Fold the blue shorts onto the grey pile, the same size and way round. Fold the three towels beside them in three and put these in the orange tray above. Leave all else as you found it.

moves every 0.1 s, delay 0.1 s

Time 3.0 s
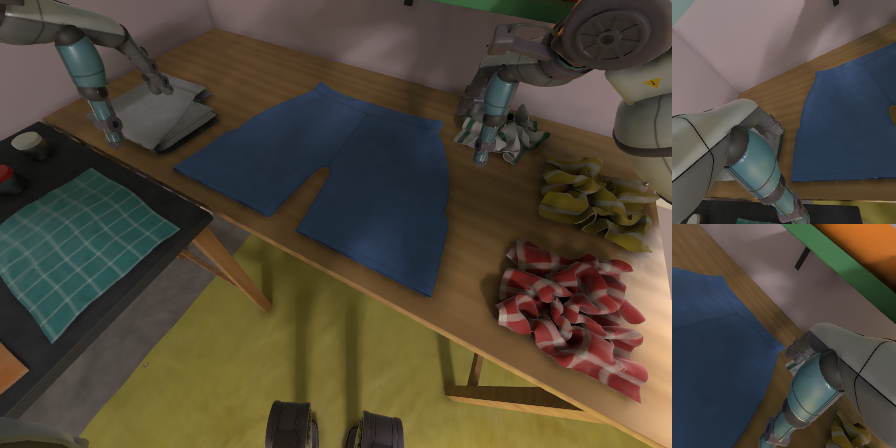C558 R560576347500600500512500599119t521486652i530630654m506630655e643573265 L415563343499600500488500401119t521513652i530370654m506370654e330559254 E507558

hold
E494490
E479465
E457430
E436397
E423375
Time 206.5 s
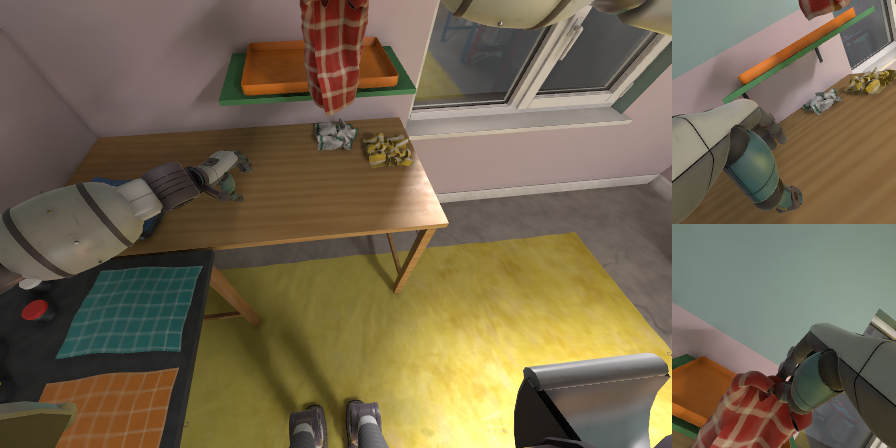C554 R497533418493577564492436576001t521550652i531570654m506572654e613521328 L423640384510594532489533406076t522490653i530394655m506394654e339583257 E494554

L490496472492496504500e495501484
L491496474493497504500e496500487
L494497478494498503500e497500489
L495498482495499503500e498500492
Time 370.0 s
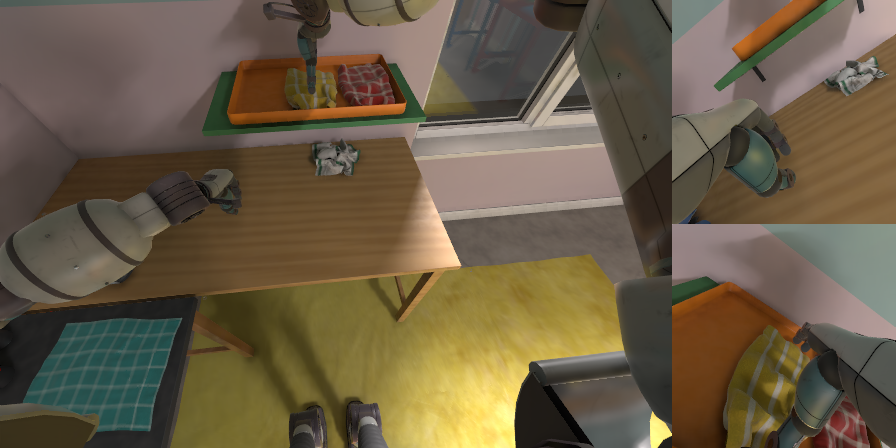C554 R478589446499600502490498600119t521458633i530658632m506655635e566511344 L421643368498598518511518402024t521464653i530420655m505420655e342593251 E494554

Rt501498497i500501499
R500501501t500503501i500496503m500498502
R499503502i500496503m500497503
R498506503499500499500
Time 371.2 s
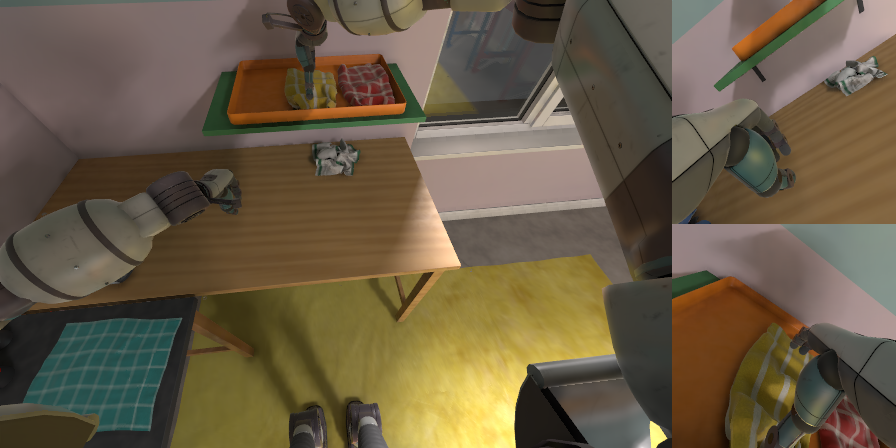C554 R476595449500600501490499600119t521468640i530647642m506648643e561515345 L421643368498598518511518402024t521464653i530420655m505420655e342593251 E494554

R498507503t500505504i500496504m500495504
R498506502t500503502i500495504
Rt500502502i500494504m500495504
Rt500499500i500495502m500497501
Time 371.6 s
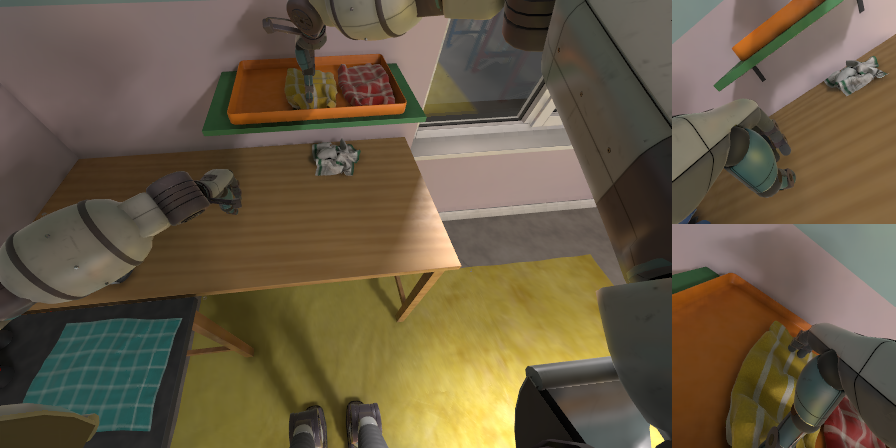C554 R475597450500600500490500600119t522476646i530642646m506643647e560517346 L421644368498598518511518402024t521464653i530420655m505420655e342593251 E494554

Rt500494496i500498501m500499501
Rt500498498m500499501
Rt500503501
Rt500510504i500495502m500497501
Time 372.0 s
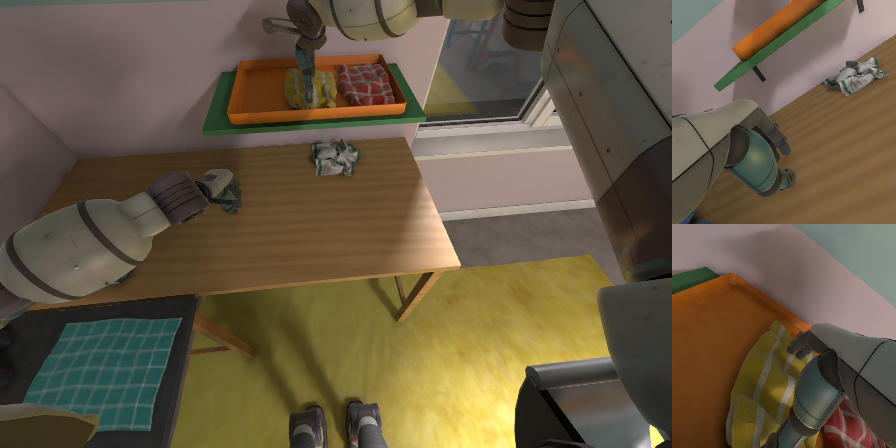C554 R475597450500600500490500600119t522473644i530639648m506640649e560517346 L421643368498598518511518402024t521464653i530420655m505420655e342593251 E494554

Rt500499499i500499500m500499500
Rt500499500i500501500
Rt500505502i500497501m500498500
Rt500516505i500491503m500495501
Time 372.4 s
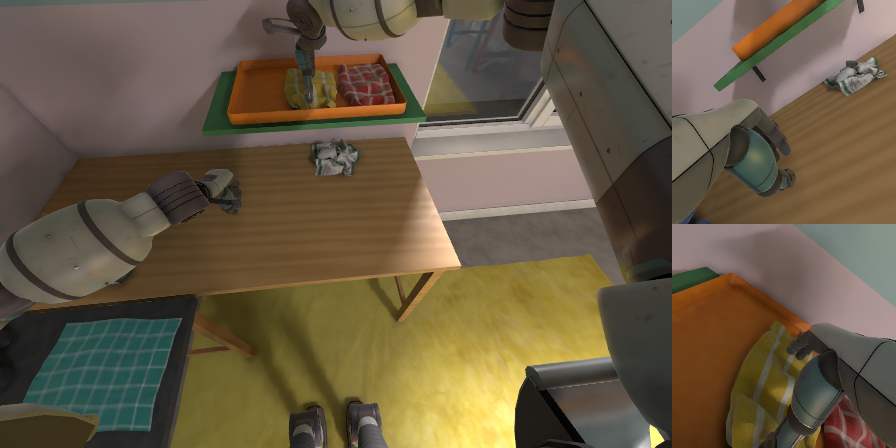C554 R475597450500600500490500600119t522476646i530638648m506639649e560517346 L421644368498598518511518402024t521464653i530420655m505420655e342593251 E494554

Rt500499500i500502500m500501500
R499500500i500506498
hold
hold
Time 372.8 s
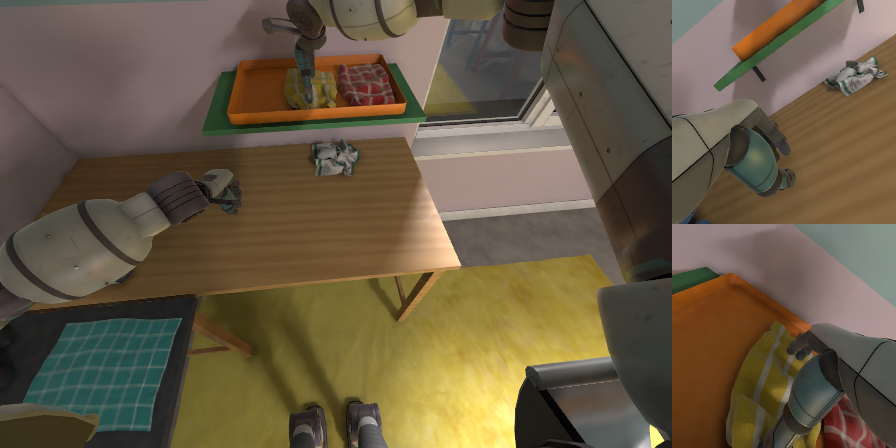C554 R475597450500600500490500600119t521479648i530638649m506639649e560517346 L421643368498598518511518402024t521464653i530420655m505420655e342593251 E494554

Rt500499499
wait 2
R500505499
R500512500
R500518500
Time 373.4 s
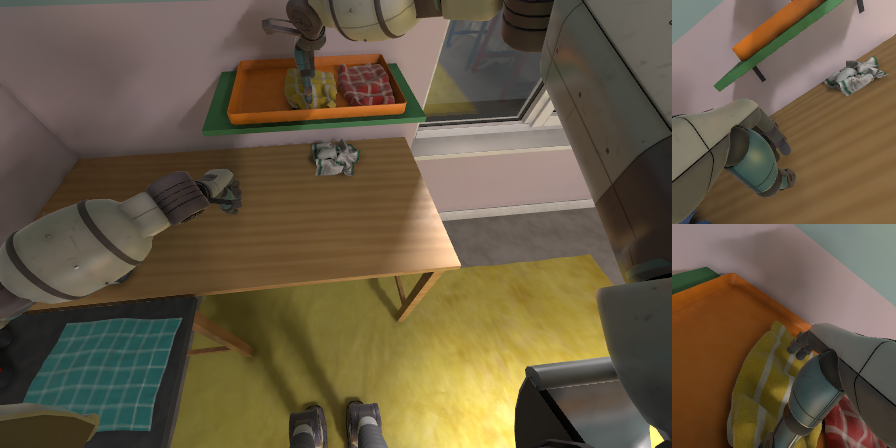C554 R475598450500600500490500600119t522477646i530639648m506639649e559517346 L421643369498598518511518402024t521464653i530420655m505420655e342593251 E494554

R500519500
R500514500
R501509500
hold
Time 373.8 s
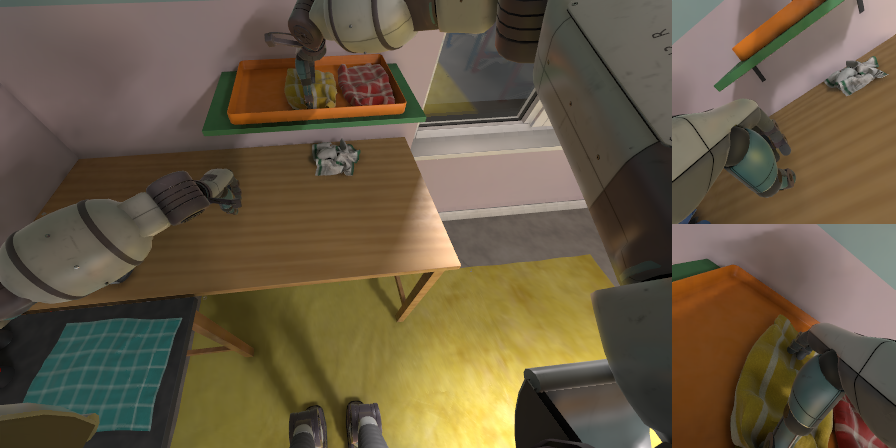C554 R475604450500600501490500600119t521477646i530639648m506639649e559521347 L421643369498598518511518402024t521464653i530420655m505420655e342593251 E494554

hold
R500505501
hold
hold
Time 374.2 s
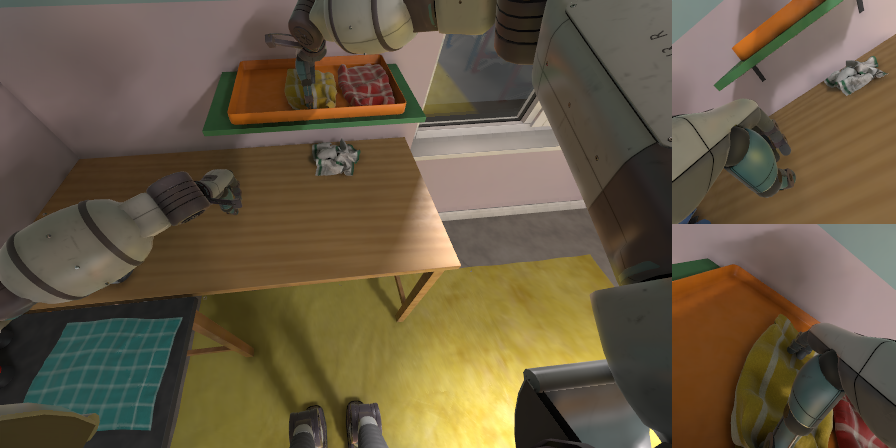C554 R475604450500600501490499600119t521477646i530639648m506640649e559521347 L421644369498598518511518402024t521464653i530420655m505420655e342594252 E494554

hold
R500504501t501498500i500502499m500501500
R500504502t501498499m500501499
R500505503t501497498i500503498m500503498
R500505504t500497498i500502498m500504498
R500504504
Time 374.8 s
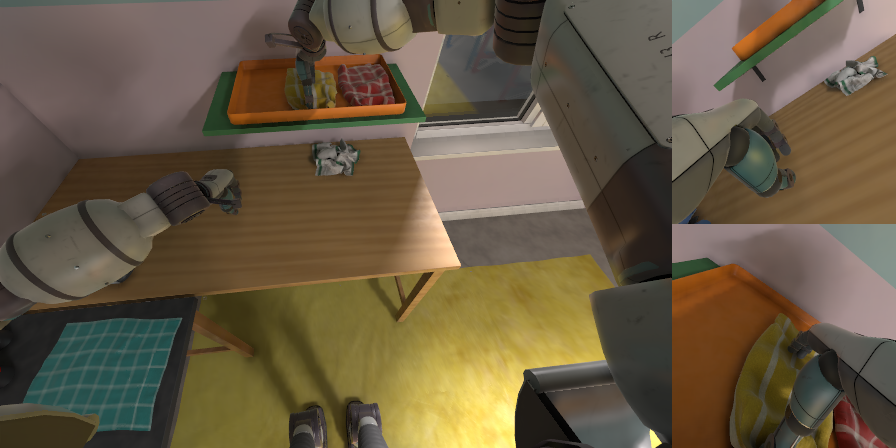C554 R475604450500600500490500600119t521474645i530641647m506642647e559521347 L421644368498598518511518402024t521464653i530420655m505420655e342593251 E494554

R500504504t499497497i500502498m500504498
R500504503t499496496i500503497m500504497
R499504503t500495496i500504497m500505496
R499504504t501496497
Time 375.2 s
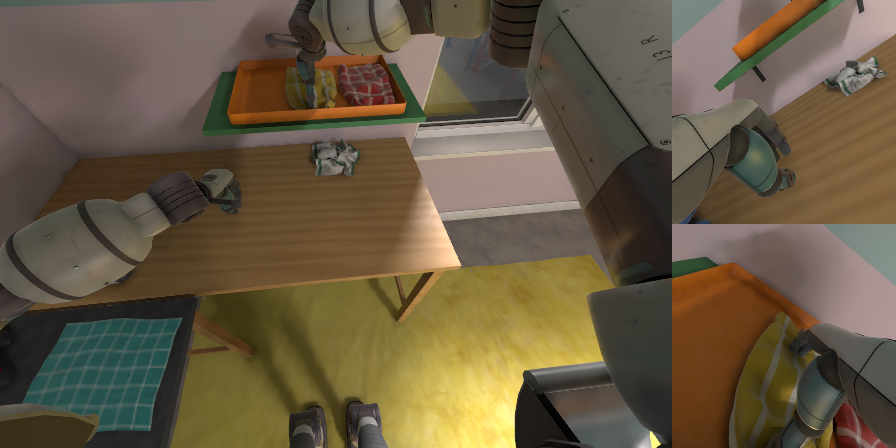C554 R475605451500600500490500600119t519470641i530645643m506647644e558522347 L421643368498598518511518402024t521464653i530420655m505420655e342593251 E494554

R500503504t504495496i500504498m500504497
R501504504t506494495i500504497m500505496
R500504503t505495496i500504497m500504496
R500504503t503497495i500505495
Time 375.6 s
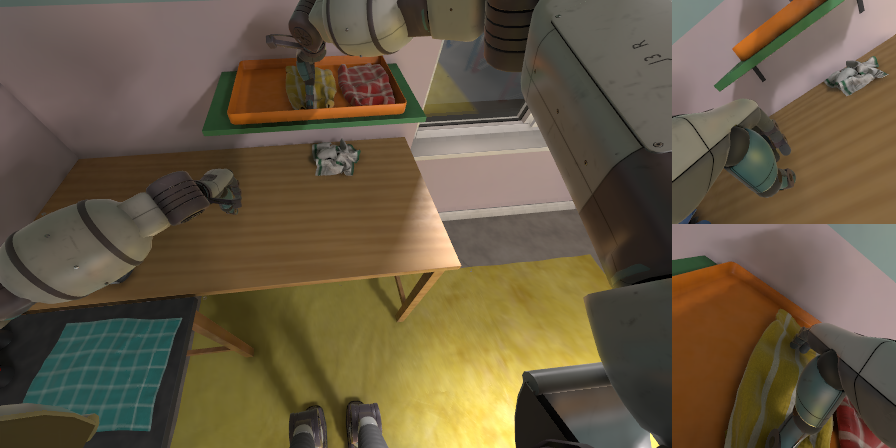C554 R475606453500600500490500600119t521463637i530649641m506652640e557524347 L421643368498598518511518402024t521464653i530420655m505420655e342593251 E494554

R499503503t501498497i500504496
R499504504t500499497i500506495m500502499
R499504504t499500500i500502498m500502499
R500504503m500502499
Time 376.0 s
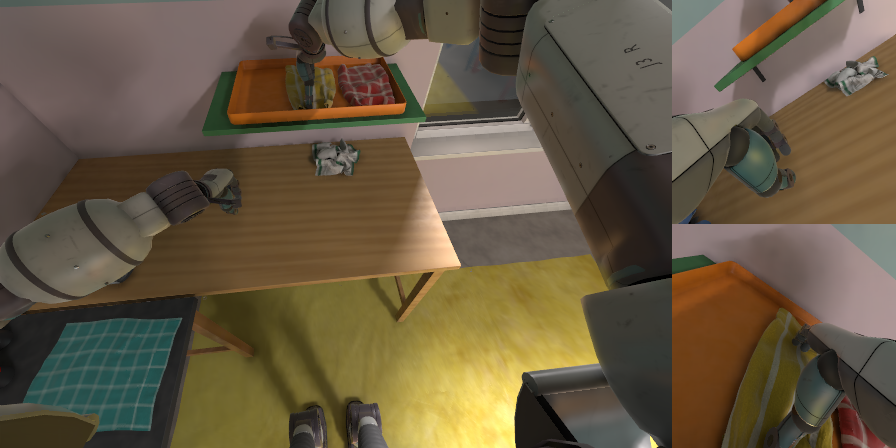C554 R475607454500600500490500600119t522461634i530656635m506655637e556525347 L421643369498598518511518402024t521464653i530420655m505420655e342593251 E494554

R500504501t500499499m500500499
Rt500501501i500498501m500498501
Rt500504503i500496502m500497502
Rt500507505i500494503m500495502
Rt500507505i500495503m500495502
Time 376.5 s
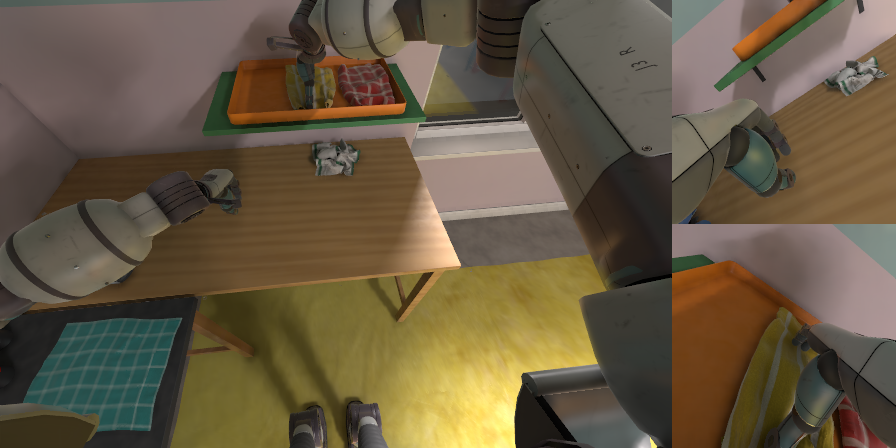C554 R474607455500600501490499600119t522461634i530653635m506656636e555526348 L421643369498598518511518402024t521464653i530420655m505420655e342593251 E494554

Ri500498502
Rt500504503m500498502
R500500501t500503502
R500498501t500501501i500501500
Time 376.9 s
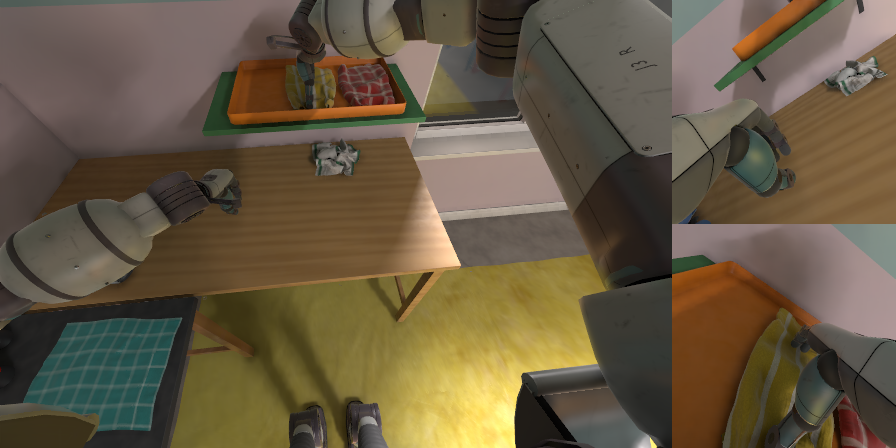C554 R474607455500600500490500600119t521464636i530650638m506653637e555526348 L421643369498598518511518402024t521464653i530420655m505420655e342593252 E494554

R500494501
R501486500t500499499
R501477500t500498499i500501500m500500501
R500472499t500498499
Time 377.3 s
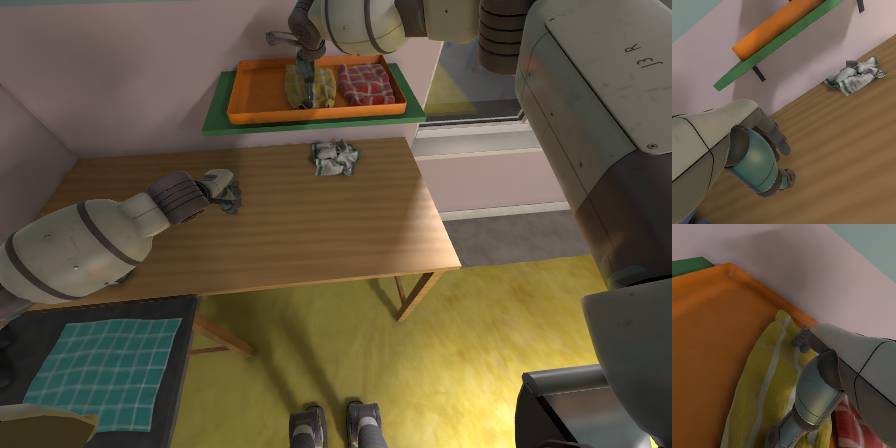C554 R475604454500600500490500600119t522465637i530651638m506652638e556524347 L421643368498598518511518402024t521464653i530420655m505420655e342593251 E494554

R500472498t500497498i500503498m500504498e500485497
R501475497t500497498e504484496
R501483498501500500500i500502498
Rt500499499
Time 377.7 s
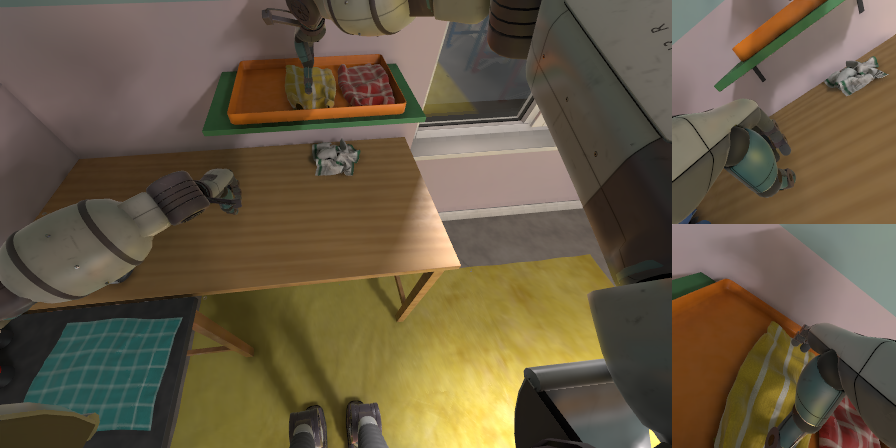C554 R475594455500600500490500600119t521462635i530653637m506654638e557518346 L421643369498598518511518402024t521464653i530420655m505420655e342593251 E494554

hold
hold
R501496494501500500500 L500501500
R501491486502500500500
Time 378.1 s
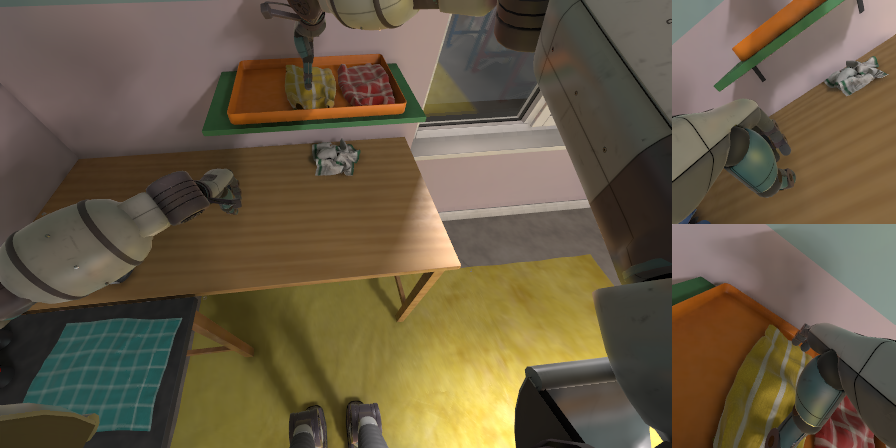C554 R475591454500600501490499600119t521461634i530655635m506656637e558517346 L421643368498598518511518402024t521464653i530420655m505420655e342593251 E494554

R503482477504500500500
R504477470505500501500
R506477464505500501500e531471487
R506479459505500501500e531471486
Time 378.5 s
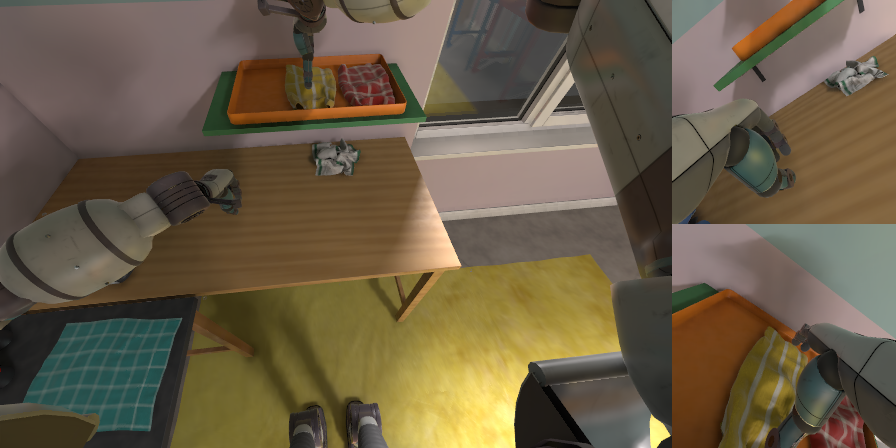C554 R476585446500600507491493599119t521461634i530655635m506656637e566510343 L421644369498598518511518402024t521464653i530420655m505420655e342593251 E494554

R506486456506500500500e530475486
R506494454505500500500e529482487
R507499452504500500500e527486487
R508500451503500500500e526487487
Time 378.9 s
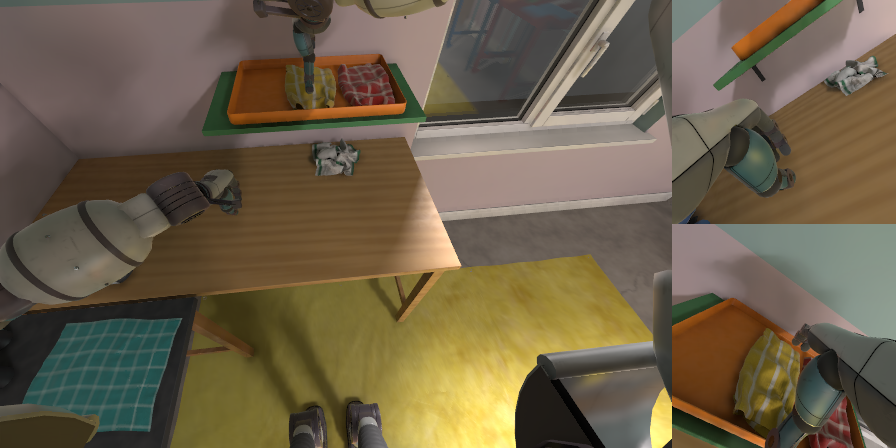C554 R478579432499599515491485598119t521461634i530655635m506656637e578500338 L421644368498598518511518402024t521464653i530420655m505420655e342594251 E494554

R509501448503500500500e525489487
R509503448503500500500e523492489
R508501450504500500500e521492489
R508502453503500500500e518494490
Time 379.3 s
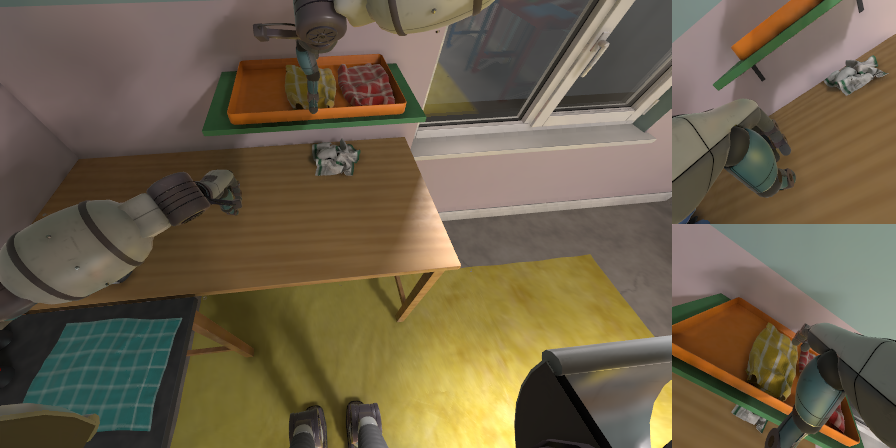C554 R481578410498598522491478597119t521461634i530655635m506656637e588496333 L421644368498598518511518402024t521464653i530420655m505420655e342593251 E494554

R508505458503500500500e515497492
R509508462503500500500e512500494
R508522466503500500500e508508500
R508532469503500500500e504516505
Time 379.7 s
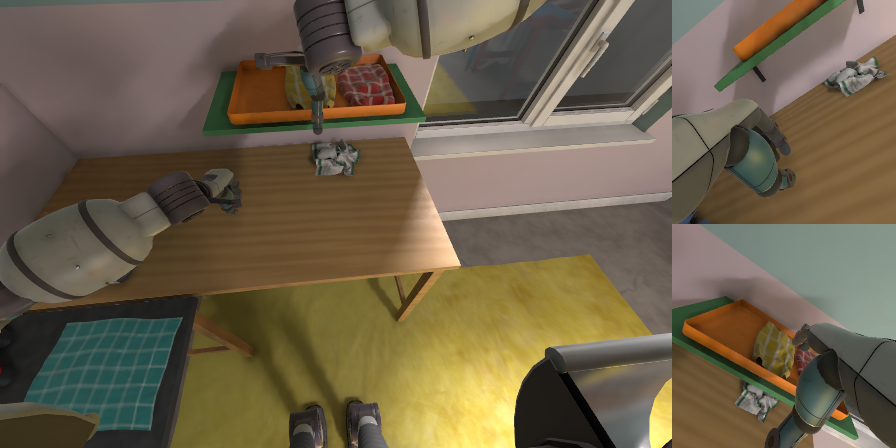C554 R484580393497596528491472596119t521461634i530655635m506656637e595495330 L421644369498598518511518402024t521464653i530420655m505420655e342594252 E494554

R507539474503500500500e501520508
R505539479503500499500e499522510
R504532485503500500500e497519508
R503525489
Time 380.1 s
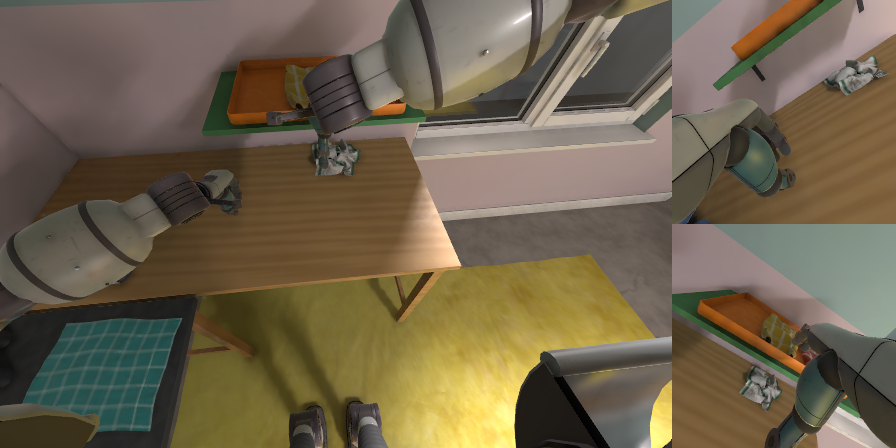C554 R487593382497594533491467594119t521461634i530655635m506656637e596502332 L421644368498598518511518402024t521464653i530420655m505420655e342594251 E494554

R502515494
R501506498
hold
hold
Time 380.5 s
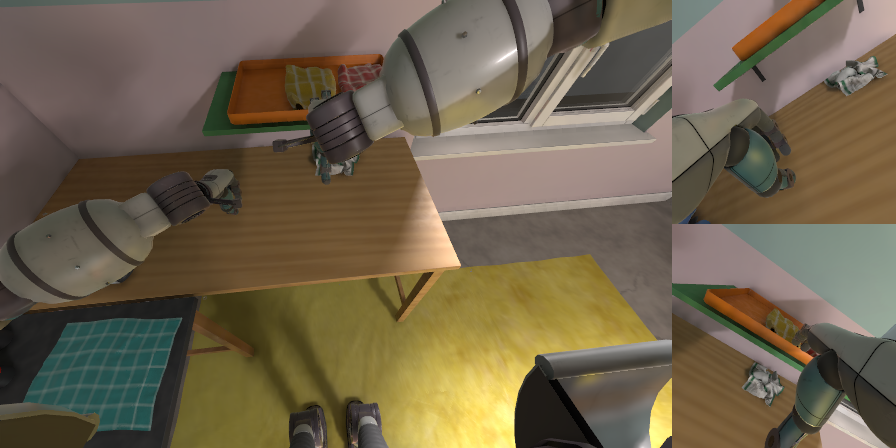C554 R488600379496594534491466594119t521461634i530655635m506656637e596507334 L421644369498598518511518402024t521464653i530420655m505420655e342594251 E494554

Rt500501501i500499501m500499500
Rt501505506i500494507m500496503
Rt502512512i500488512m500490509
Rt499519514i500481514m500483514
Rt500518510i500481511m500481513
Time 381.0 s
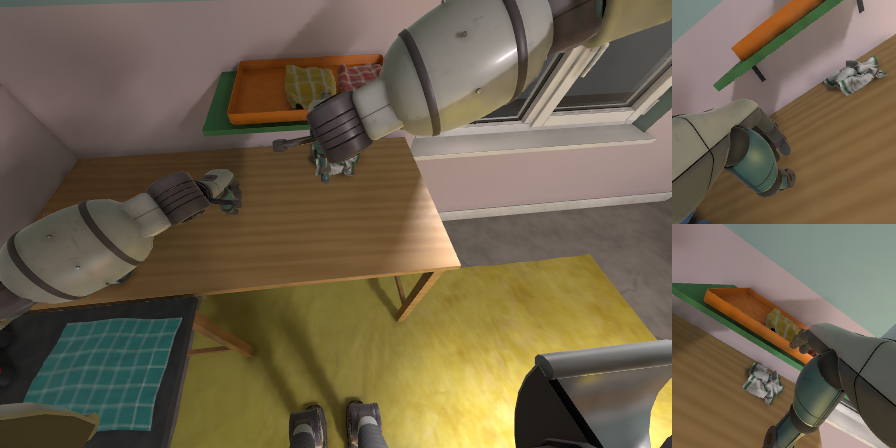C554 R488600379496594534491466594119t522467641i530649642m506651641e596507334 L421644369498598518511518402024t521464653i530420655m505420655e342594251 E494554

Rt501513506m500485509
Rt500506503i500494503
hold
Rm500499500
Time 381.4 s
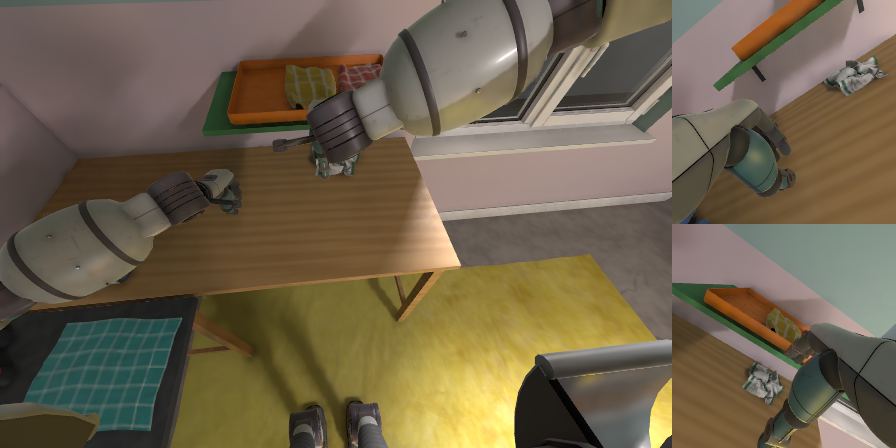C554 R488600379496594534491466594119t522485652i530631653m506631654e596507334 L421644369498598518511518402024t521464653i530420655m505420655e342594251 E494554

R500504499501500500500t500504501i500498501m500496500
R501511498t500507502i500495501m500497500
R501522497502500500500t500505501i500499500m500499500e496514507
R502529498503500500500t500506501i500497500m500497500e494519508
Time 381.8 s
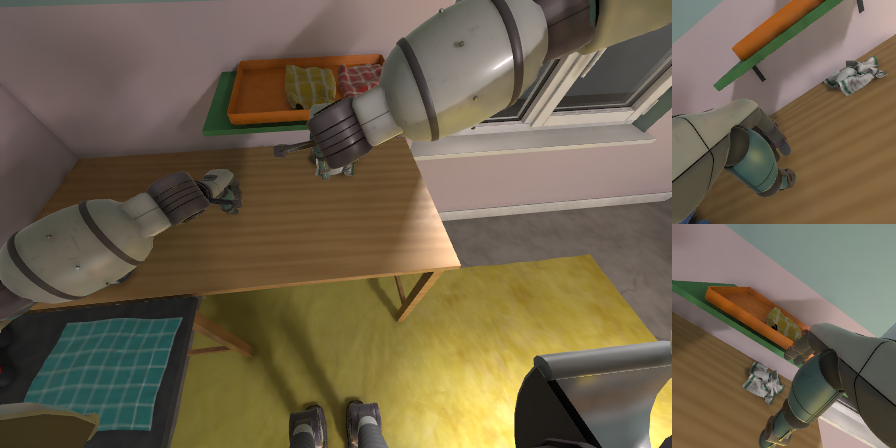C554 R488602379497594534491465593117t522490653i530626655m506628655e596508335 L421644369498598518511518402024t521464653i530420655m505420655e342594251 E494554

R502537497503499500500t500507500i500495500m500494500e493526510
R502541498504499500500t500509500i500491500m500491500e499542510
R501546497504500500500t500510500i500491500m500490500e501553510
R502545499504500500500t500510500i500491500m500490500e498549508
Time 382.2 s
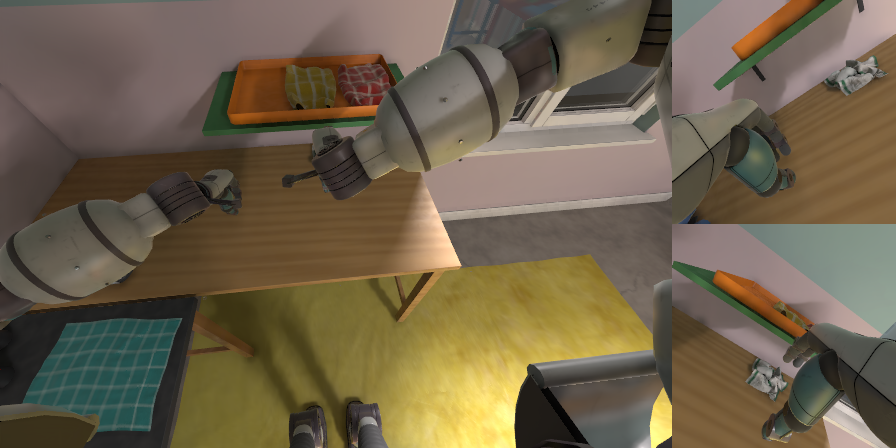C554 R489618377496592539490461592097t522501654i530617655m506620655e594518338 L421644368498598517511517402024t521464653i530420655m505420655e342593251 E494554

R501543502504500501500t499510500i500490500m500490500e498545505
R500546504503500500500t499510500i500489500m500489500e501551502
R500546509503500500500t500509500i500489500m500489500e500548501
R500544516t500508500i500490500m500489500
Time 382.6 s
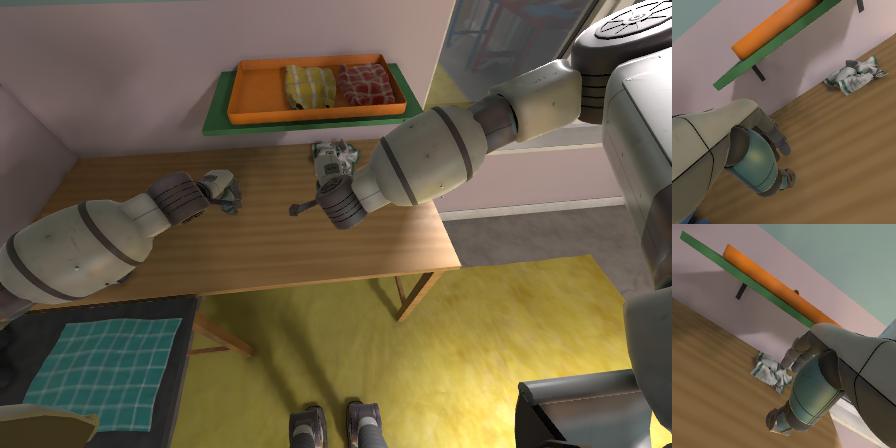C554 R489633378497590543491457590075t521512654i529606655m506608655e593539340 L421644368498598517511518402024t521464653i530420655m505420655e342594251 E494554

R500544521502500501500t500508500i500490500m500489500
R499542526503500501500t500508500i500490500m500489500
R500536529t500509500i500489500m500490500
R500529531502500501500t500510500i500489500m500490500
